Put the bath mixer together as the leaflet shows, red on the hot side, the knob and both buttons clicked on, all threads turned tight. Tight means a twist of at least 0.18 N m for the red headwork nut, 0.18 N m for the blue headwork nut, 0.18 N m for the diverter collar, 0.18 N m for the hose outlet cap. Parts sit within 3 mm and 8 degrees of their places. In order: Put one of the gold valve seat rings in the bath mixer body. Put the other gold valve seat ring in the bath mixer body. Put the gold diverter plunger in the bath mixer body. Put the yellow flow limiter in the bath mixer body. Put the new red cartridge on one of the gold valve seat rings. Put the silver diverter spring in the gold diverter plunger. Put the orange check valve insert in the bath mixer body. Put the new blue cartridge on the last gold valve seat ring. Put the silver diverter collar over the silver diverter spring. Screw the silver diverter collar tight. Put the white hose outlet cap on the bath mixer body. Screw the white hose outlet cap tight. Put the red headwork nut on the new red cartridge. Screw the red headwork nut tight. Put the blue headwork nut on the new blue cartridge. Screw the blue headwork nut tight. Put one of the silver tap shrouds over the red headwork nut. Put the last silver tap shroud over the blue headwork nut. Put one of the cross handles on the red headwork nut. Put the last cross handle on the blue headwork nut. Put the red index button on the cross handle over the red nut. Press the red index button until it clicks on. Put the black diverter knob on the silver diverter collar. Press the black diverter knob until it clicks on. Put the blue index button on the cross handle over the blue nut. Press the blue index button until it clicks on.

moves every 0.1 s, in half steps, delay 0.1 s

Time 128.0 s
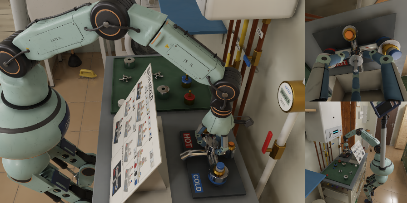C542 R549680403500600501447500415041t500471646i525514647m474514647e474579425

R500498500503382499500
R498500499503380499500
R498500499500382500500
R498500499500384500500
R500500500500382500500
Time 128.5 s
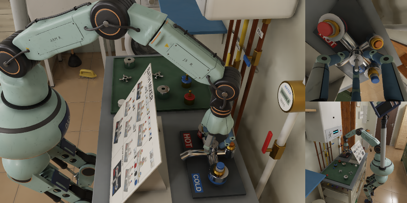C542 R548680403500600500553500415042t500471646i525514647m475515646e474579426

R501500498502382501500
R500500500502380501500
R498500499502380501500
R498500499501380498500
R501500498501382498500
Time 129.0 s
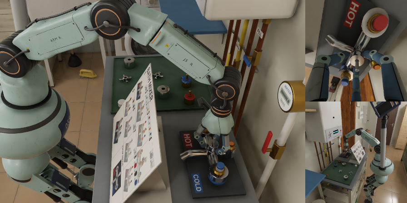C542 R548680403499600500600501509042t500471646i525514647m475515646e474579426

R501500498500382500500
R500500500500380500500
R500500500502380501500
R501500498502380501500
R501500498500382500500
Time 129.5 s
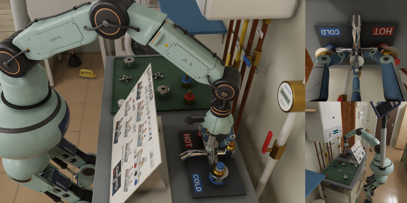C542 R548680402500600500536500593042t500471646i525514647m475515646e474579426

R502500501501382498500
R501500503500388500500
R500500500500432500500
R500500500500476500500
hold
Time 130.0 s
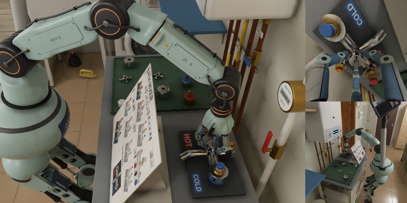C542 R549680402500600500453500588042t500471646i525514647m475515646e474579426

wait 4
R500502500
hold
hold
hold
R500500500500508500500t500504500i495497500m504498500
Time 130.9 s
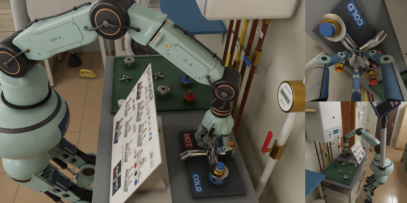C542 R549680402500600500452501588042t500471646i525514647m475515646e474579426

R500500500500520500500
R500500500500536500500t500504500i495497500m504498500
R500500500500556500500t500504500i495497500m504498500
R500500500500584500500t500504501i499500500m499500500
R498500499500606500500t500501500i497499499m501498499
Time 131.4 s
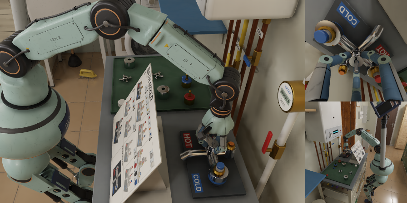C542 R549680402500600500478500597033t500476646i521511647m478514647e474579426

R498500499499616502500t500503498i492497496m506495497
R500500500497620501500t500506496i487494494m511493495
R502500501498620499500t500507497i485494494m513492495
R501500498498618499500
R501500498500620500500
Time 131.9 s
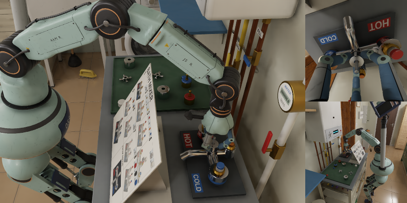C542 R548680403500600499574501568030t500479645i521509647m479513646e474579426

R501500498500622500500
R501500498500620500500i485496494m511493495
R501500498497620501500
R499500497497622501500
R499500497500622500500
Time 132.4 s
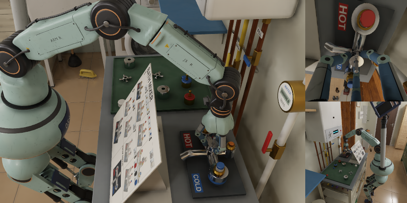C542 R548680403500600500593500463030t500478646i522508647m480513646e474579426

R499498497500620500500t500507497i483499494m508491496
R499498497500620500500
R501500498497620501500i482502494m504488496
R498500499499622502500i483504495m503484496
R498500496498624499500i482508496m504484496
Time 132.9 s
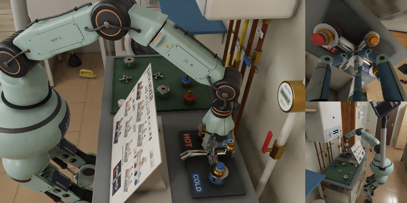C542 R549680403500600501508501400030t500478646i522503646m482517646e475580426

R497500498498622499500m506483495
R497500498499622502500
R498500499500614500500i484503494m507487495
R497500501500574500500m510491495
R498500499500528500500i486498494m509490495
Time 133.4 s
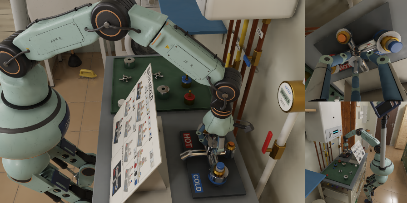C542 R549680403500600500415501447030t500477646i519511647m478511646e474579425

R499500502
Ri489495495m507488495
R501500503500504500500t500512495i488492494m509487494
R502500501500514500500t500517492i482488490m516483490
R502500501500530500500t500518492i481487489m517483489
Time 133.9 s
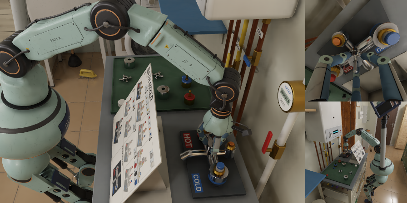C542 R549680402501600500409501459030t500476646i517512646m479513646e474579425

R502500501500566500500
R502498501500590500500m515481490
R501498498500564500500
R501498498500526500500i477494489m512479490
hold
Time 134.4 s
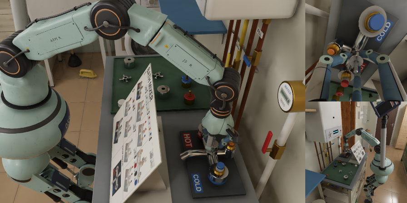C542 R549680403501600501400501509029t500477646i521506646m482515646e474579425

Ri477497490m513477489
Rt500513494i483498493m513485492
Rt500505498i494499498m504494498
Rt500499500i501500500m499500500
Rt500497500i503502500m497501500
Rt500495500i504503500m496501500
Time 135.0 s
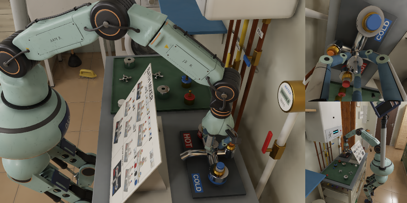C542 R549680402501600501401501511031t500476646i521505646m481517646e474579425

Rt500493500i506508500m494500500
Rt500496500i504508500m495499500
hold
R500498500
R498476503i500501500m499499500
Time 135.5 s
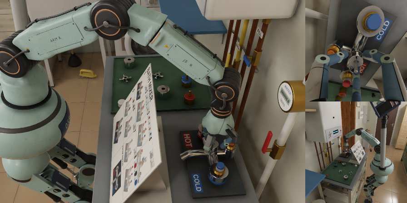C542 R549680402501600501401501512045t500470646i527514646m474516646e474579425

R494454508
R478454526500492500500
R460468548500482500500
R448486569500470500500
R444500578499464502500
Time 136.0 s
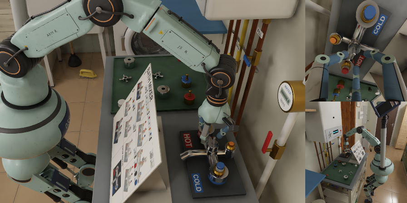C542 R544671408501600501400501505045t500470646i527515646m474515647e469569429

R445508584499458502500
R449510586502454501500
R452512588502450501500
R455516591502448501500
R460516591502448501500
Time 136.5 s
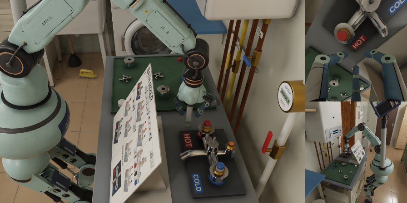C542 R530673431501600500406501465045t500470646i527515646m474515647e462558440

R461516592500446500500
R460516594500444500500
R460518591502442501500
R456516589502442501500
R450516584502444501500
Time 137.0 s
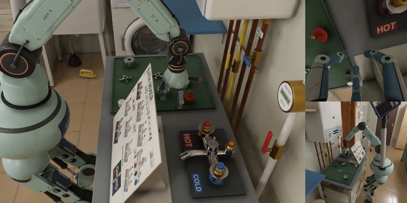C542 R519678456500600500436500423045t500470646i527515646m474515647e458554452

R437516578502444501500
R428516567502446501500
R416516549502446501500
R405518532502448501500
R402516516502452501500
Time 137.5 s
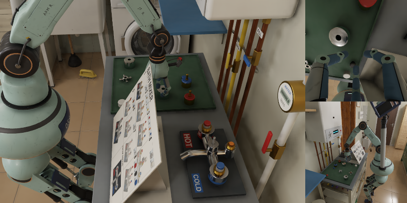C542 R501683476500600500484500401045t500470646i527515646m474515647e453550461

R401516503502456501500
R402516494500460500500
R409516489500466500500
R424512487501476503500
R443508488501486503500
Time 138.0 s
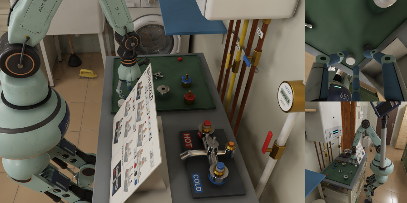C542 R475687477501600500524500403045t500470646i527515646m474515647e445544462

R468506493
R489502498500498500500
hold
hold
R505522503
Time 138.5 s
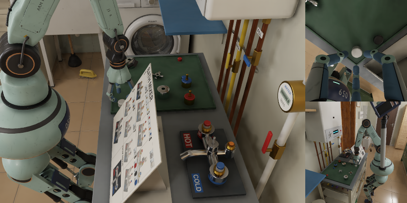C542 R467688475500600500530500405045t500470646i527515646m474515647e443543462

R509540504499500502500
R508542503
R503532502
R500518500
hold
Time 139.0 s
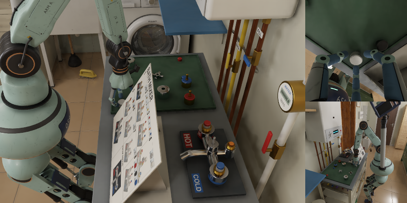C542 R468697476499600500530500405045t500470646i527515646m474515647e451550465

hold
Rt500504500i496498500m504498500
hold
Rm504498500
Rt500504500i496498500m504498500
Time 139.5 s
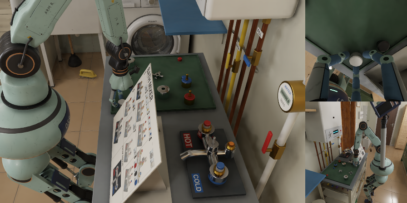C542 R468697476499600500530500405038t500473646i524513646m476514647e452550465

Rm504498500
Rt500504500i496498500m504497500
Rt500504500i496498500m504497500
Rt500501500i498499500m502498499
Rt500504498i493496497m508496496
Rt500509496i488494494m513493493
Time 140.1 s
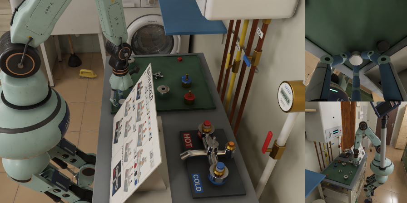C542 R468697476499600500530500405031t500476647i520511647m480512647e452550465

Rt500510495i487493493m514492493
Rt500510496m513492494
hold
Ri488494495
hold
R500496500
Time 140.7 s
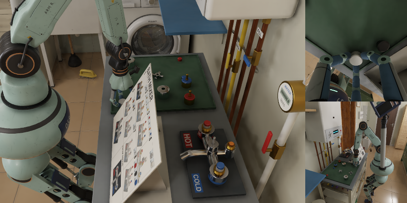C542 R468697476499600500530500405028t500477646i519511646m481511646e452550465

R503480502
R514462505500496500500
R540458513500478500500
R570462521500456500500
R594472523500438500500
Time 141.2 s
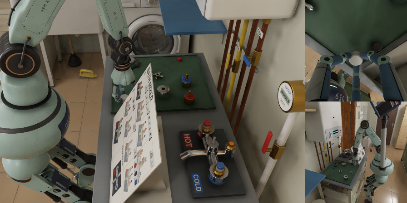C542 R474690477500600500541500409028t500477646i519511646m481511646e447546463

R606478514500428500500
R608482498500420500500
R606482483500412500500
R595484468503410499500
R588484453503408499500
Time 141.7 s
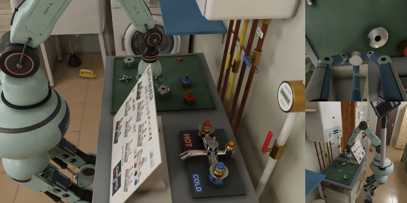C542 R499684478499600499587500451028t500477646i519511646m481511646e453550462

R577484444501408498500
R567484437499408497500
R559484431498410499500
R555484426500408500500
R551486426500408500500
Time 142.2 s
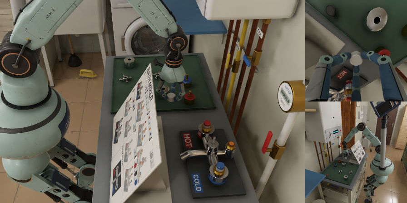C542 R519679463500600500594500534028t500477646i519511646m481511646e459555455

R546486425500410500500
R544484421500410500500
R542484420501410498500
R544480418501410498500i489493494m512492494
R544478418498410499500
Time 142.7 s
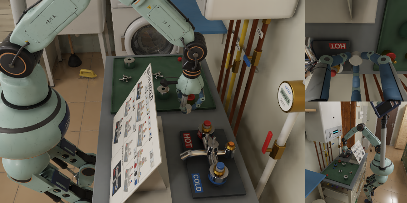C542 R532675441500600501537499593028t500477646i519511646m481511646e464559445

R546476415498408499500
R549474414500410500500
R557472413500412500500
R563476417501414498500
R573490429501422498500
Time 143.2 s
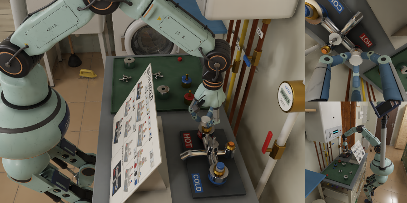C542 R545668418500600500455500589028t500477646i519510645m481511646e469568434

R580504439500430500500
R570522461498448499500
R551530479499466497500
R527520492499484497500
hold
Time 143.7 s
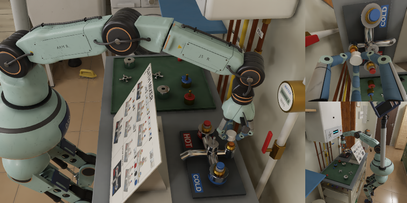C542 R564671404500600501414499551028t500477646i519510645m481511646e481596426

R502500501
hold
R500504500500498500500
R501516498500490500500i490494496m511492495
R499530497500484500500
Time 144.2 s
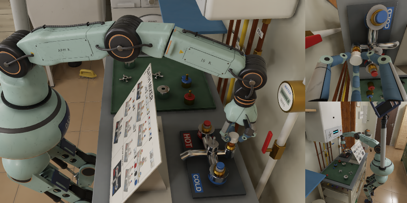C542 R564671404500600500413500550028t500477646i519510645m481511646e481596426

R498532499500488500500t500509496i491494496
R500524500498504499500m511493495
R502516501498548499500
R503508499500590500500m510493495
R501506498499610502500
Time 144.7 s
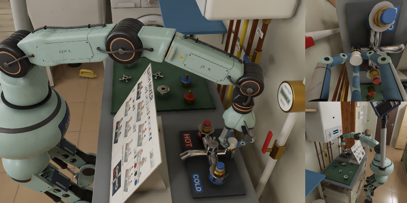C542 R564678404501600500417501556029t500477646i520510646m481511646e482598426

R501504498499616502500
R501502498498616499500
R501502498498618499500
R499500497500616500500t500507497i489495495m509491495
R501500496500614500500
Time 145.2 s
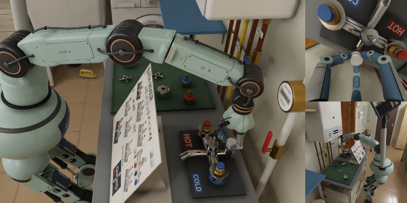C542 R564678404500600500509500600029t500478645i521510646m482512646e482599426

R499502497500616500500
R499500497500616500500
R499500497499616502500
R499500497499616502500m508491496
R499500497498614499500
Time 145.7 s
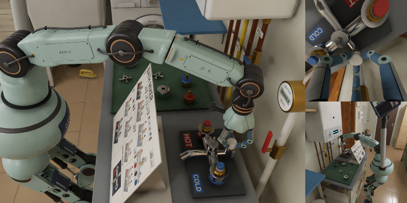C542 R564678404500600500592500538029t500478645i521510646m482512646e482600425

R498500496498616499500i488496496
R498500499500616500500
R498500499500618500500
R498502499499616502500
R498502499499616502500
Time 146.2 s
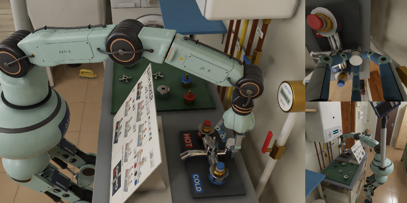C542 R564678404500600500570500428029t500477645i520510646m481511646e482599425

R498500499500614500500
R498500499498616499500
R498500499498618499500
R497500501500610500500
R499500502500568500500
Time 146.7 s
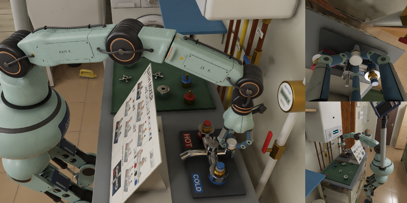C542 R564679404501600500480500402029t500477645i519510646m481510646e482598425

hold
hold
hold
Rt500504499i495498498m505496498
R500498500500492500500t500499500i500499500m501500500
R500496500502454501500t500498500i502501500m498501500
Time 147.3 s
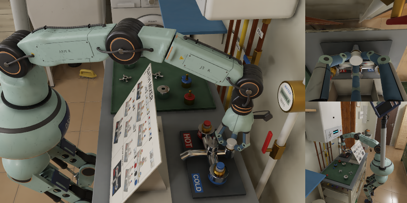C542 R564679404501600500453500412029t500476646i520511646m480511646e482598426

R502496501502410501500t500496500i503502500m496502500
R502496501500390500500i503501500
R500498500500388500500t500499500i502501500
R498500499500388500500t500499500i503502500m497502500
R498500499502386501500
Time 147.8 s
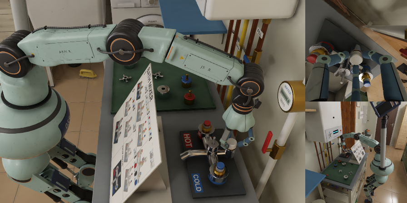C542 R564678404500600500526500404038t500472646i523513646m477513647e482599426

R500500500503384499500t500498501m498502500
R500502500503384499500i501501500
R499500497500386500500
R499500497500386500500
R500500500500386500500
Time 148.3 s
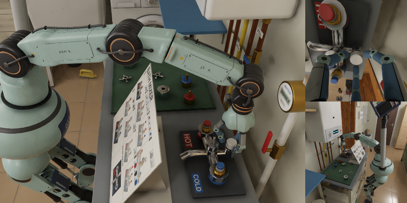C542 R564678404500600500597500477043t500470647i526514646m474515647e482599425

R500500500500388500500
R500500500502386501500
R500500500502386501500
R501500498500384500500
R501498498501386498500
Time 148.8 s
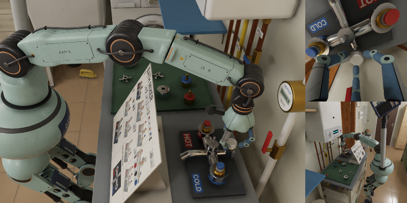C542 R564678403500600500559500581043t500470647i526515646m474515647e482599425

R502500501503386499500
R502502501500388500500
R500504500500384500500
R500502500500384500500
R501502498500386500500
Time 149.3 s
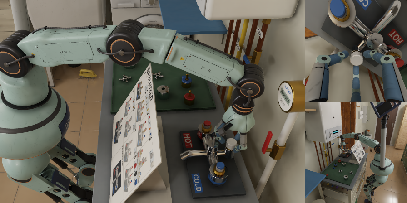C542 R564678404500600500468500595043t500470647i526515646m474515647e482599425

R500502500500394500500
R500502500501432498500
hold
R500500500500496500500
hold
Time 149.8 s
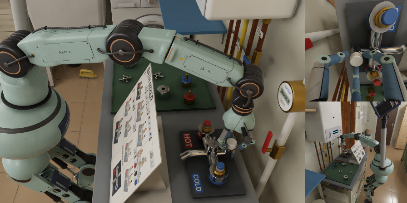C542 R564679403501600500413501549043t500470647i525515646m474515647e482599425

hold
R500498500500510500500t500505500i496498500m504498500
R500498500500522500500
R501500498500536500500t500505500i496498500m504498500
R501502498500554500500t500505500i496498500m504497500
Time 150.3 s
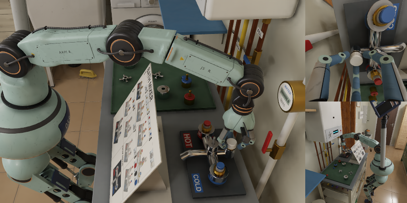C542 R564678404500600500419500558036t500475647i522513646m477513647e482599425

R500500500500582500500t500505500i496498500m504497500
R500500500500606500500t500505500i496498500m500499500
R498500499499616502500t500502499i498499499m503498499
R498500499499618502500t500505498i493497497m507495497
R499500502498618499500t500508496i489494494m512493494
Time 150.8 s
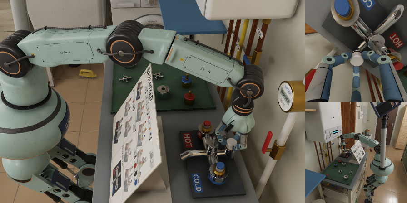C542 R564679403500600500481500598031t500479647i521512647m478513647e482600425

R499500502498618499500t500509496i487494494m513492494
R500500500500618500500
R500500500500618500500m511493495
R500500500500618500500i487496495
R500500500499618502500
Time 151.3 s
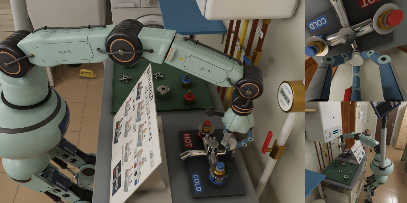C542 R564679404500600500580500561028t500480646i521510646m481512646e482599425

R500500500499618502500
R502500501498618499500
R501498498498618499500
R501498498500618500500
R501500498500620500500
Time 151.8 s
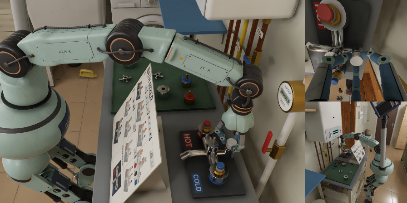C542 R564679404500600500585500447028t500479646i521510646m480512646e482599425

R501500498498620499500i486497495
R501498498497620501500
R502498497499616502500
R501500496500616500500
R499498497498608499500
